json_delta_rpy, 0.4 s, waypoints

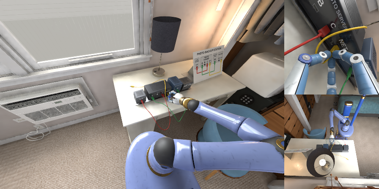R 428 -268 51, 84 2 -55, 30 -86 42, 4, tips 0 -10 145, 9 5 145, -9 5 145. Base. Camera 14 125 655, 63 -22 -75, -33 -95 0

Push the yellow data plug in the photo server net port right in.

{"arm": {"position": {"x": 2.5, "y": -0.1, "z": 2.5}, "rotation": {"roll": 0.3, "pitch": 0.3, "yaw": -0.1}, "grip": 0.00, "thumb": {"thumb_x": 0.0, "thumb_y": 12.1, "thumb_z": -6.2}, "index": {"index_x": -18.7, "index_y": -10.7, "index_z": -11.4}, "middle": {"middle_x": 17.5, "middle_y": -10.1, "middle_z": -11.0}}, "base": {"forward": 0.3, "left": 0.2, "turn_left": 0.0}}
